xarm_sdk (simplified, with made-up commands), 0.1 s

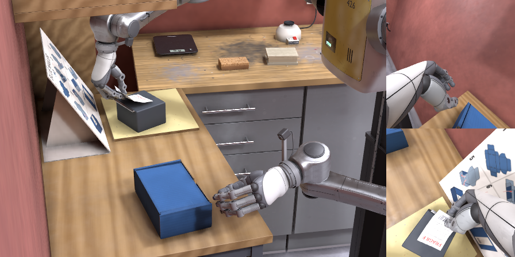R 658 -354 127, -51 -22 -83, 76 33 -56, 0, tips 17 44 134, 25 55 135, 7 57 135, -12 52 131. L 533 259 131, 85 -37 -37, -45 -88 -17, 27, tips 15 -29 134, 25 -72 135, 7 -72 135, -11 -72 131. Base. Camera 896 1332 911, -23 -85 -47, -96 27 -1
right.set_servo_cartesian([658.0, -353.7, 127.0, -146.2, 0.1, 113.3])
right.set_gripper_position(0)
right.move_thumb(17.4, 43.6, 133.7)
right.move_index(25.3, 54.8, 135.1)
right.move_middle(6.6, 57.2, 134.6)
right.move_ring(-11.6, 51.5, 131.1)
left.set_servo_cartesian([532.9, 258.6, 130.5, -155.8, -66.1, -49.5])
left.set_gripper_position(220)
left.move_thumb(15.0, -29.1, 134.1)
left.move_index(24.6, -72.5, 135.2)
left.move_middle(6.7, -71.8, 135.0)
left.move_ring(-11.2, -72.4, 131.0)
base.move(0.0, 0.0, 0.0)

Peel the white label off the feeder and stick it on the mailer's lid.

right.set_servo_cartesian([649.7, -349.5, 168.6, -145.1, -0.2, 117.1])
right.move_thumb(18.2, 55.8, 129.0)
right.move_index(23.3, 47.3, 131.9)
right.move_middle(6.3, 55.1, 133.3)
right.move_ring(-11.6, 51.9, 131.1)
left.set_servo_cartesian([534.5, 262.6, 135.6, -160.0, -58.8, -51.8])
left.set_gripper_position(204)
left.move_thumb(15.0, -31.1, 134.0)
left.move_index(24.6, -71.5, 135.2)
left.move_middle(6.7, -71.7, 135.1)
left.move_ring(-11.3, -72.4, 131.0)
base.move(0.2, 0.0, 0.0)
